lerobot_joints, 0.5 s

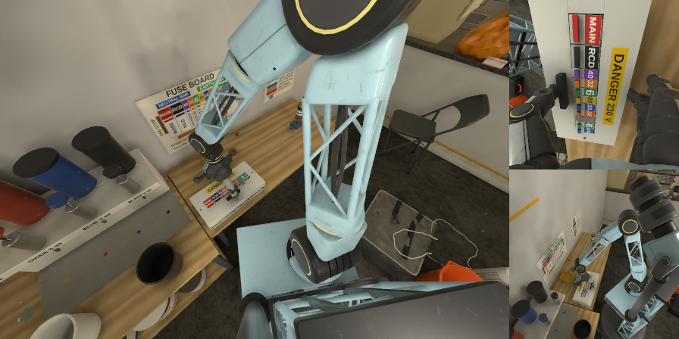R joints -12 17 31 133 -12 40 19, 382 272 86, -10 -6 -99, 84 53 -12, 118, tips 0 -73 176, 30 98 176, 0 68 178, -30 98 176. Torso joints 468. Camera 10 194 757, 55 -8 -83, -15 -99 0
{"j1.pos": -11.6, "j2.pos": 17.4, "j3.pos": 31.2, "j4.pos": 132.7, "j5.pos": -11.9, "j6.pos": 39.7, "j7.pos": 19.3, "grip.pos": 77, "thumb_x.pos": 0.0, "thumb_y.pos": -73.0, "thumb_z.pos": 176.0, "index_x.pos": 30.3, "index_y.pos": 98.1, "index_z.pos": 175.6, "middle_x.pos": 0.0, "middle_y.pos": 67.9, "middle_z.pos": 178.2, "ring_x.pos": -30.3, "ring_y.pos": 98.0, "ring_z.pos": 175.5, "t1.pos": 468.1}

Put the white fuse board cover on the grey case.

{"j1.pos": -12.0, "j2.pos": 18.0, "j3.pos": 30.8, "j4.pos": 132.8, "j5.pos": -12.5, "j6.pos": 39.1, "j7.pos": 19.9, "grip.pos": 67, "thumb_x.pos": 0.0, "thumb_y.pos": -27.3, "thumb_z.pos": 173.1, "index_x.pos": 30.3, "index_y.pos": 98.0, "index_z.pos": 175.6, "middle_x.pos": 0.0, "middle_y.pos": -1.2, "middle_z.pos": 163.2, "ring_x.pos": -30.3, "ring_y.pos": 98.0, "ring_z.pos": 175.6, "t1.pos": 468.1}
